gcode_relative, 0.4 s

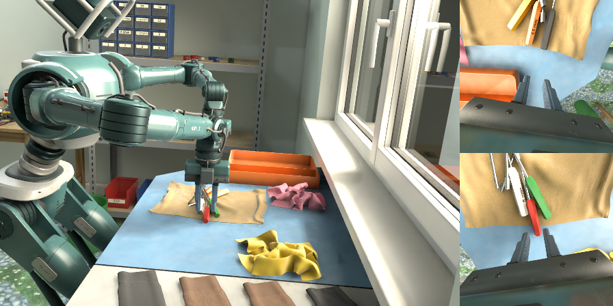R 425 -154 784, 0 1 -100, 100 9 0, 28. L 402 148 830, 1 0 -100, -99 17 -1, 27. Base. Camera 541 -1229 1242, -6 96 -28, 100 7 6

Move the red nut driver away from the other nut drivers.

T1 G91 G1 X0.0 Y0.3 Z-4.5
